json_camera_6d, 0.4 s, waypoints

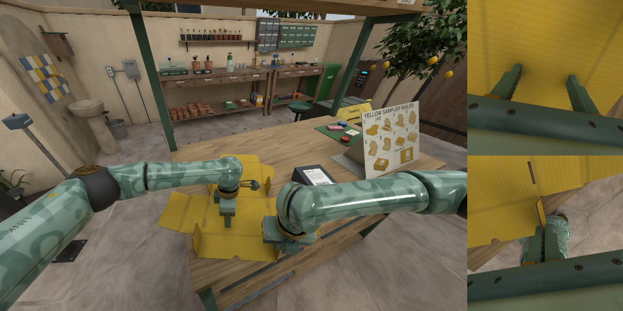R 124 246 429, -1 74 68, 100 4 -3, 2. L -17 208 553, -1 80 60, -4 60 -80, 70. Base. Head 0 37. Camera 514, 0 -80 -60
{"right": {"position": [0.124, 0.246, 0.429], "rotation": [0.050, -0.675, 0.736, 0.999, 0.038, -0.033], "gripper": 0.002}, "left": {"position": [-0.017, 0.208, 0.553], "rotation": [0.999, 0.033, -0.027, -0.041, 0.604, -0.796], "gripper": 0.070}, "base": [0.000, 0.000, 0.000], "head": [0.001, 0.648]}

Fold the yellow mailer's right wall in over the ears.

{"right": {"position": [0.127, 0.220, 0.446], "rotation": [0.054, -0.480, 0.876, 0.999, 0.032, -0.044], "gripper": 0.000}, "left": {"position": [-0.018, 0.217, 0.560], "rotation": [0.999, 0.040, -0.024, -0.044, 0.610, -0.792], "gripper": 0.070}, "base": [0.000, 0.000, 0.000], "head": [0.002, 0.648]}
